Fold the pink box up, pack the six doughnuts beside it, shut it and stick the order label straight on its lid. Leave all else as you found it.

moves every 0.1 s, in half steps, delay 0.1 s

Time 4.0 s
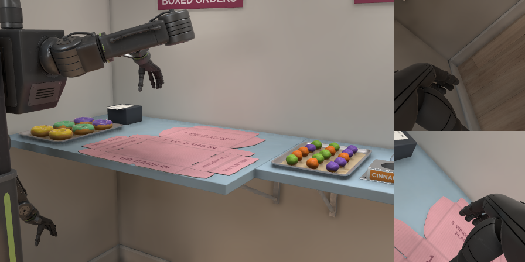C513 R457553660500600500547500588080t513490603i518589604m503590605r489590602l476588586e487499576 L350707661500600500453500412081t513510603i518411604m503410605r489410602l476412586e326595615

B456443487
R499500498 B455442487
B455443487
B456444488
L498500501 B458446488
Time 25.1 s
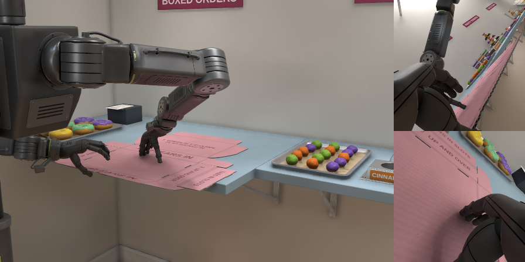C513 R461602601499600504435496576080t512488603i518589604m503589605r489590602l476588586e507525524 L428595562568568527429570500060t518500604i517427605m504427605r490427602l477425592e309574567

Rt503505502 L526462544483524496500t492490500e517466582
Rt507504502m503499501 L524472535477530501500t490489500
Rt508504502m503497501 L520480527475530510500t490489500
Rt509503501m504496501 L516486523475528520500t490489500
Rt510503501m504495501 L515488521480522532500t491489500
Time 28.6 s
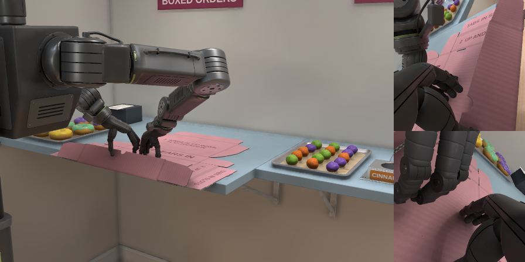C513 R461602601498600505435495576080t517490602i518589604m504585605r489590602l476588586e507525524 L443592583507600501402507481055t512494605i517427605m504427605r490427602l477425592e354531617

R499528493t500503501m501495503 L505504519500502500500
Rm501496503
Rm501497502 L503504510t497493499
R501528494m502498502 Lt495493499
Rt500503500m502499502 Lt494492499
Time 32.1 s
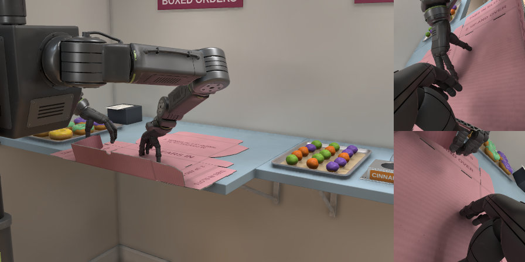C513 R461602601499600503435497576080t515490602i518589604m504594604r489590602l476588586e506525524 L423590602509600500400509497061t512498605i517425605m504424605r490424602l477422591e327522613

Rm499495502 L502494496500496500500
Rm499494502 L470482520t500498500
R502502499t500502501m499493502e497496505 L456454541500498497500
R503474503497502500500t499503501m499492502e498478507 L461426553501502492500
R498462507497506500500t498503501m499491502 L475424567501506486500
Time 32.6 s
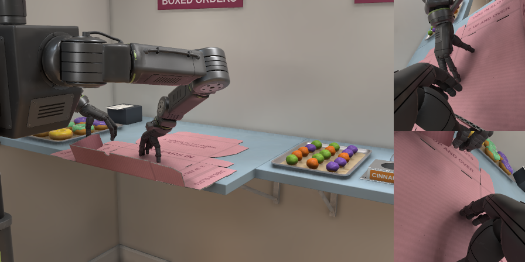C513 R461602601499600502435497576080t515491602i518589604m503593605r489590602l476588586e506525524 L420585606510600501401510495059t512496605i517425605m504424605r490424602l477422591e324520612

R489464506499512498500t498500501m500496501 L487446581502510480500t501501500
R477478501499520498500t498497500m500502499 L489476600501510476500
R469488497500526500500t498497500 L489498618501508476500
R459494495500534500500t501498500m500503499e492488515 L488510632501506476500
R451496491500540500500 L487516635501506479500
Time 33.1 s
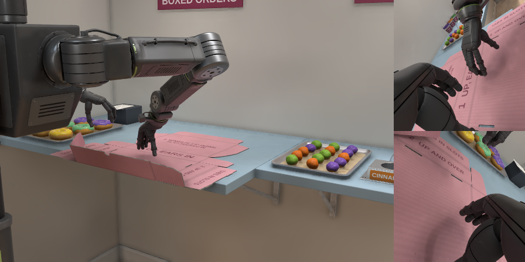C513 R458596602500600501445499583080t512491603i518589604m503588605r489590602l476588586e505516527 L418577626524597499403524501060t513497605i517425605m504424605r490424602l477422591e317517608

R444498489500544500500 L492522629501508476500
R446496488501548502500t499499500 L497532622501508476500
R443498485501548502500 L503548617501506476500
R442498483503548500500 L506562614501506476500e597600513
R441498482503548500500 L506558586501504479500e592590507
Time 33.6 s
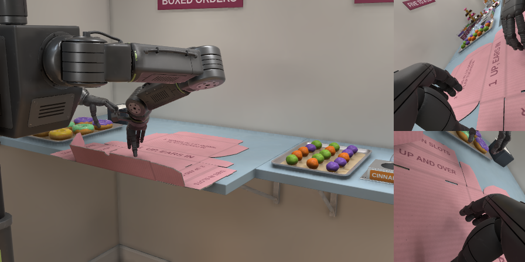C513 R445596600500600501479499598080t512489603i518589604m503589605r489590602l476588586e503526529 L417585657542591497410542507060t513497605i517425605m504424605r490424602l477422591e329535611

R441498479503548500500 L503542544e561560501
R452498480501538502500 Le526524500
R472498485
R489498493500508500500
hold
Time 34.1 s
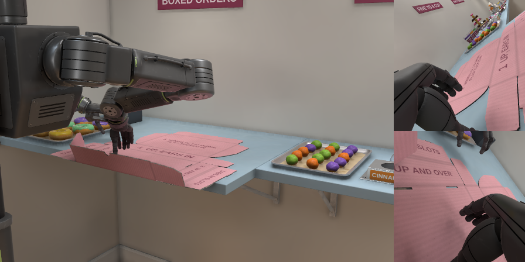C513 R436595597500600502503498600080t512489603i518589604m503589605r489590602l476588586e498532534 L418590663547588496412548507060t513497605i517425605m504424605r490424602l477422591e336542611

R502500499
hold
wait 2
R502500496 L501496494
hold
R502500496
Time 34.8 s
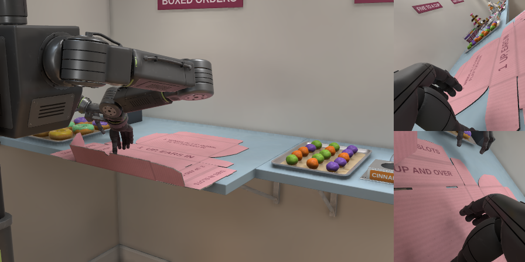C513 R436595597500600502503498600080t512489603i518589604m503589605r489590602l476588586e498532534 L418590663547588496412547507060t513497605i517425605m504424605r490424602l477422591e336542611

R502500496
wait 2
R499522498 L501502494508500494500
R499544498 L499506493515500487500e491530486
R497546497 L498510491520500483500
R499528498502500499500 L498510491520500483500e489544478
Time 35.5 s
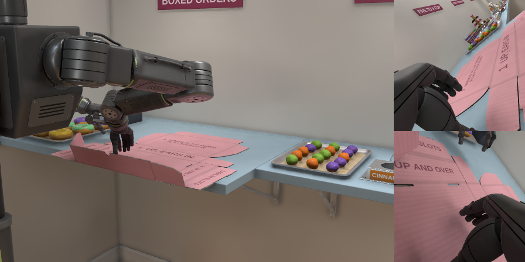C513 R436600597500600502502498600080t512489603i518589604m503589605r489590602l476588586e497535534 L418590663551586501414551510060t513497605i517425605m504424605r490424602l477422591e333545610

R499512496506500495500 L500510490518500485500e493540480
R499510496509500492500 L502510490517500486500e496538480
R498508494515500490500t501501500m501500500 L504508492514500488500e497530484
R498508494520500486500 L504506492511500491500e498526486
R498508491526500484500 L502502490508500494500e498522488
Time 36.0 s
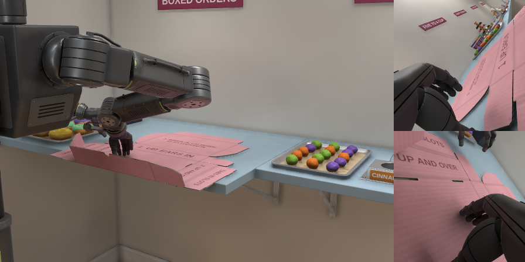C513 R436602597504600507503493600080t512488603i518589604m503589605r489590602l476588586e496537534 L418592662559580511420558516060t513497605i517425605m504424605r490424602l477422591e332551606

R497508490529500481500t501503501m501501501e488522502 L504502489506500495500e501520489
R498508491523500486500 L510502487e504516492
Rt502503501 L518500485e505514493
R502508499t502503501 L526500481
L529496479
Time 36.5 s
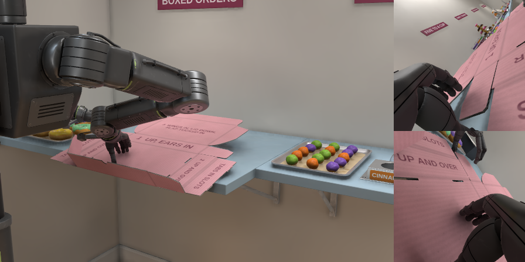C513 R435601596515596523501477597080t512488603i518589604m503590605r489590602l476588586e495540534 L420593660562577514422560519060t513497605i517425605m504424605r490424602l477422591e331555604

L525488477504502505500
Rt503504501m501499500 L518474475508506509500
R503508500498500501500 L514452473515510518500t501498500
R503508500497500503500 L514440470519514526500
R503506500495500504500t503506501 L518442469520516530500t504495500
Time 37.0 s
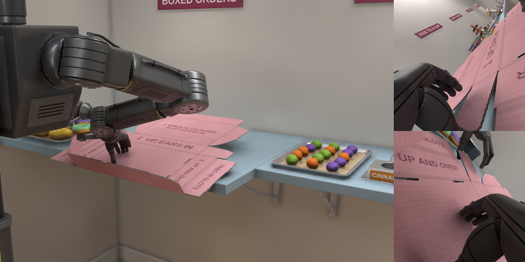C513 R435602596515596522501477597080t512488602i518589604m503590605r489590602l476588586e495540534 L424589655559579516420555523063t510500604i517425605m504424605r490424602l477422591e330553604

R504506502494500505500m502499501 L524456470516516531500
R504508502491500508500t503507502 L532470473513514531500t504496500
R504508505488500510500t503506501 L539478472510514531500e534456529
R504508505485500510500t502505501 L546486474508512532500
R505510503483500511500 L551494473508510532500t501499501
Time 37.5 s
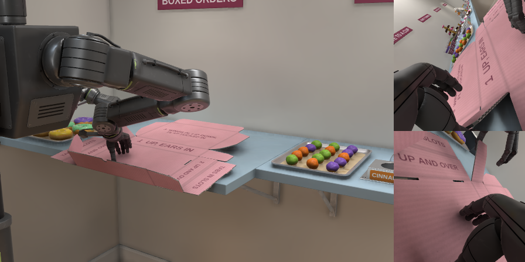C513 R435602597510598514502485599080t513489602i518589604m504591605r489590602l476588586e496538534 L430580649540590520413530539059t514496604i517425605m504424605r490424602l477422591e333540611

R504510505481500511500t502504501m501498501 L556502474506508532500
R503512503481500511500 L559508474504506530500
R503514503481500508500t501504501m500497501 L562512472502504527500
R501514502482500507500e495488509 L565514469501500523500t499500500
R503516500481500505500 L566518466498498517500
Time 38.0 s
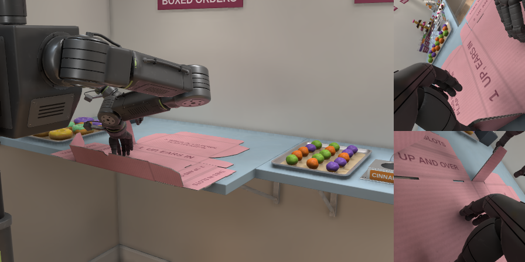C513 R436602597503600502503498600080t514490603i518589604m504590605r489590602l476588586e496535535 L440581644522595522411510545059t514496605i517425605m504424605r490424602l477422591e345537615

R502518499483500504500t499500500 L566522463497496513500t499500500
R502520499485500504500t498498500 L560530466496496511500t499500500e565500500
Rt498497500m500498503 L554536468495496509500
Rm500498503 L546540474495496507500
Rm500498504 L539546478495496504500
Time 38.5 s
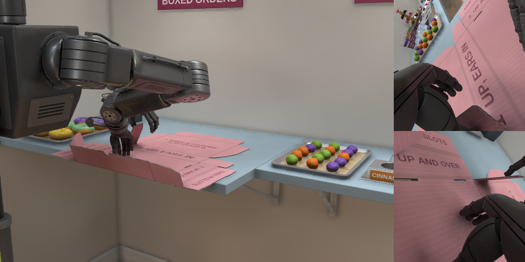C513 R436601598500600497503503600080t513490603i518589604m504590604r489590602l476588586e496533536 L453587636510597520409501542060t513497605i517425605m504424605r490424602l477422591e359536615

L530552483496496501500t499500499
L523550486
L514538491
L507520496500498500500
Rm499499503
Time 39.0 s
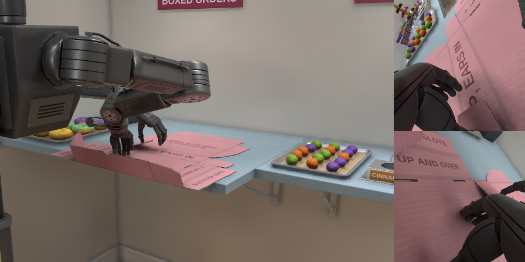C513 R436601598500600498502502600080t513490603i518589604m504589605r489590602l476588586e496533536 L460597632508598518408500540061t512498604i517425605m504424605r490424602l477422591e367541613

hold
Rm499500503 Lt500499501
hold
Rm500500503
L500502503t501499500
L501504507
hold
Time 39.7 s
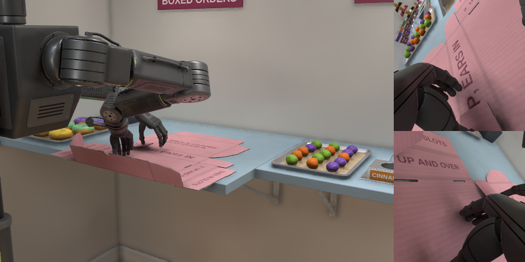C513 R436601598500600498502502600080t513490603i518589604m503589606r489590602l476588586e496533536 L460597632508598518408500540060t512497605i517425605m504424605r490424602l477422591e367541613

R502524496m500501502 L499502506
hold
hold
R502520496 L495474504498500501500
R502518496487500500500 L492446506t500501500
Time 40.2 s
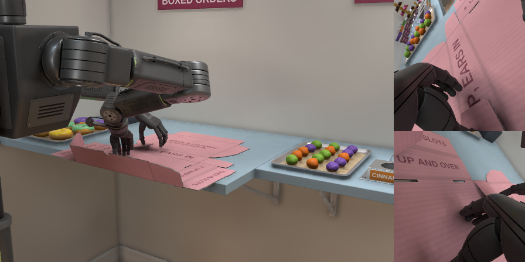C513 R436601598500600498502502600080t513490603i518589604m504589606r489590602l476588586e496533535 L460597633508598518408500540059t513496604i517425605m504424605r490424602l477422591e367541613

R502516496 L485416510494494502500
R502512496490500500500m499501501 L478406508490486503500e473448517
R503482495501502502500 L470416504485474504500
R511452491513502500500 L461434496484466506500
R528436484521500501500m499500500 L449456480483462504500
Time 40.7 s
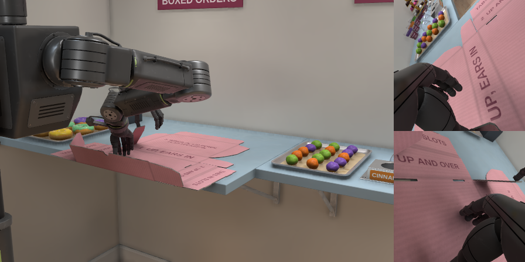C513 R437598597500600500503500600080t513490603i518589604m503591607r489590602l476588586e497532534 L455580634503599511404500528060t513497604i517425605m504424605r490424602l477422591e360532616

R549442472521496501500m500499499e554472442 L437472459484464503500
R577458462518490500500e566468419 L428484438486466502500
R601470455514488501500 L427494425488466502500
R617476453511484501500 L437498417490466500500
R622480450508484501500 L451502410493468501500
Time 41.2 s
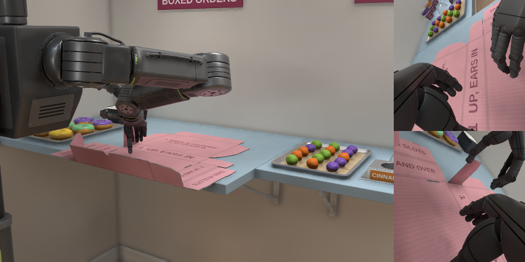C513 R453589591499599513496487599080t513490603i518589604m503589606r489590602l476588586e511526516 L440576622501600502400501501060t513497604i517425605m504424605r490424602l477422591e343529616

R625484451508484501500e549462371 L483510398494468499500
R627488452508484501500e537456376 L513520388497470500500
R626490455508482501500 L542528382499470498500
R629494458510482502500 L561534382500472497500
R626496463513482503500 L567544387500474497500
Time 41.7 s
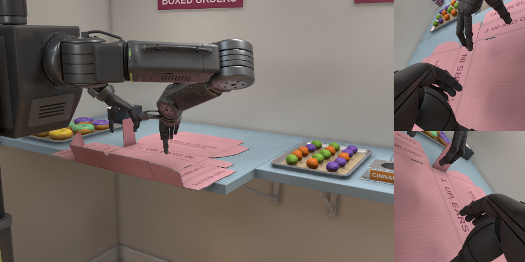C513 R478586581497598519485481597080t513490603i518589604m503589606r489590602l476588586e518519493 L441579601501600501402501480060t513497604i517425605m504424605r490424602l477422591e343532616

R621500470515482503500 L566554398500476497500e607560484
R616500487520484502500e494428502 L561568413499478498500e599564475
R615502501520484502500e494450521 L555578428499482498500e587564467
R614508515519482505500e497492528 L539566450499488498500
R614516522518478506500e503540534 L521538472
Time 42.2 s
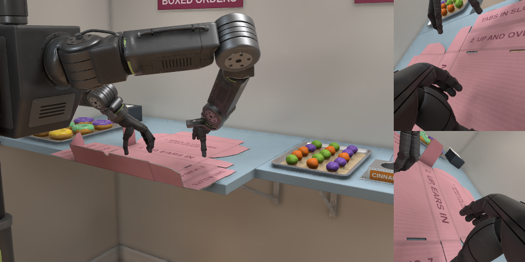C513 R506586579491594533472466590080t513490603i518589604m503589606r489590602l476588586e518507486 L456594581501600501407501464060t513497604i517425605m504424605r490424602l477422591e367547610

R618524532519478507500e501570546
R618526539520480509500e496594561 Le502502499
R589522532516486507500e492582556
R549512519511492504500e493556535
Re496524514
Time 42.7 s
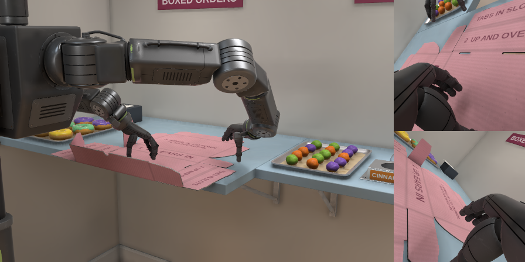C513 R528591585480589542463454580080t513490603i518589604m503589606r489590602l476588586e518521496 L457596580502600501407502463060t513497604i517425605m504424605r490424602l477422591e369549610

hold
hold
hold
hold
hold
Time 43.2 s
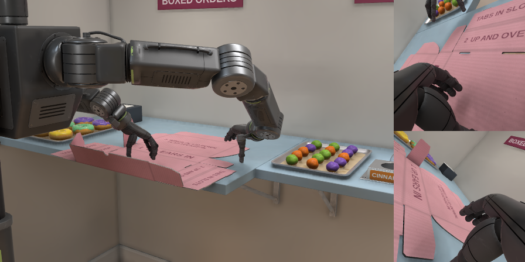C513 R529591585480588543462453580080t513490603i518589604m503589606r489590602l476588586e518522496 L457596579502600501407502463060t513497604i517425605m504424605r490424602l477422591e369549610

R494496502 L494498499
R494496502
hold
hold
hold
R495502497509500495500t500502500i500495501m500498499r500498500l500499501 L497522500
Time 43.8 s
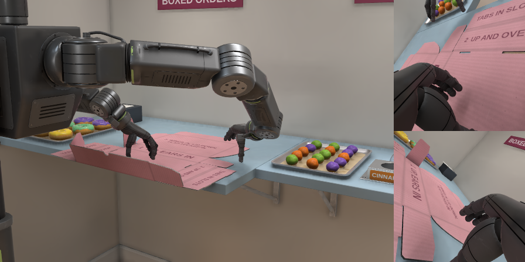C513 R528591586480588543462453580080t513490603i518589604m503589606r489590602l476588586e518522496 L456596580502600501407502463060t513497604i517425605m504424605r490424602l477422591e368549610

R493506495516500492500t500507501i500489501m500492499r500492500l500495503e500528474 L497542500
R491510492521500488500t500512501i500485501m500489500r500488500l500491504 L496544498
R492510494523500486500t500515501i500488500m500487500r500488500l501491504 L496528498502500499500
R491508495521500488500t500512500i500495500m500488500r500489500l501492503 L496514498507500496500
R490508498521500491500t500505500i500496500m500495500r500495500l500493502 L495514497511500494500
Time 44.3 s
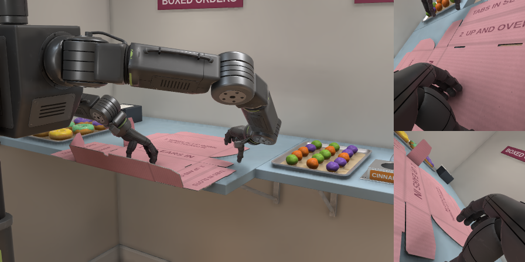C513 R527592585486584553459446574059t513503605i518573605m503576605r490577602l477579590e518528490 L457601580503600501407503463061t512497604i517425605m503424605r490424602l477422591e368552608

R492508499516500492500t500502500i500498500r500496500 L495514497515500490500
R490506500513500494500t500508500i500494500m500499500 L493514495520500486500t500499500m500500501
R490504503509500495500t500501500i500499500m500498500 L493514495524500482500
R488502505507500496500t500507500i500496500m500497500 L493514495527500483500e493524488
R485502507t500497500i500502500m500499500 L495514497520500486500i501500500e495518491
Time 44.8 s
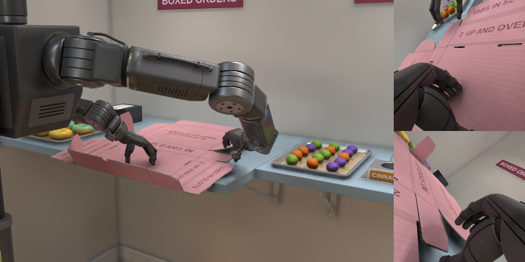C513 R526593585491578562456441568047t513511605i518569605m503572605r490572602l477573592e517531488 L456601579511599513408515464061t512498604i517425605m503424605r490424602l477422591e367555607

R481500511
R473500515
R468498518 L497510503
R467488517498498494500 Lt501498501i499500500
R469472510494496489500 Lm501500502
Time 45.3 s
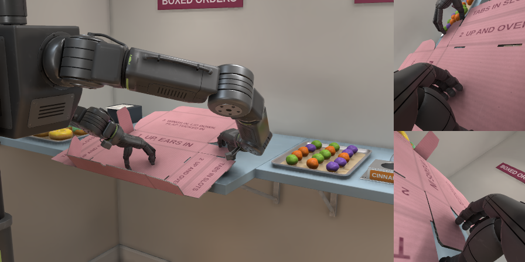C513 R521594588491577563455441567050t513508605i518570605m503571605r490571602l477573592e517532489 L456602579517596522409524466061t512497604i518425605m503424605r490424602l477422591e366556606

R471452503488490479500 L497510503497500503500t501498501
R470438501483486473500 L497510503
R467440507479484471500t503504500 L498510504493500504500m501498501
R465452514477484472500 L498510504491500505500t501499500m501499500
R464466522475486476500t502504500 L499510506488500507500t500494500i500503500m500501499
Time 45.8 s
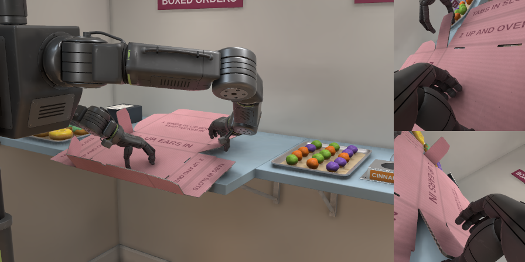C513 R516585589499583556443454568052t511506604i518571605m503571605r490571602l477573592e519522488 L456602579516597520409522465060t513498605i517425605m503425606r490424602l477422591e366556606

R462476529474486478500 L499510506488500510500t500488500i500507500m500503499
R460486533472488479500t501503500 L499510506485500513500t501485500i500508500m500504500
R457494536472490482500e473434580 L499510506483500514500t500488500i500505500m500503501
R456502541473492483500t501502501e468450584 L499510506482500515500t500492500i500503500m500502501
R455506546474494485500e462460586 L501512504483498517500t500496500i500501501m500501501
